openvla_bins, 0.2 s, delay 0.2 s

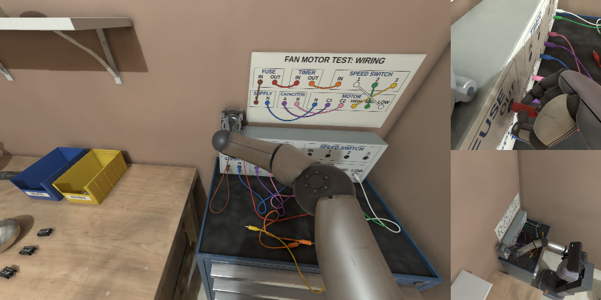R 77 15 689, -8 12 99, 95 32 3, 1, tips 12 30 90, 15 48 93, 6 38 53, -8 36 47. Base. Head 6 38. Camera 1530, 0 -79 -61

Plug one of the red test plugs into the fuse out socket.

129 128 128 127 135 119 0 128 128 128 128 128 128 128 128 128 128 128 128 128 128 128 128 128
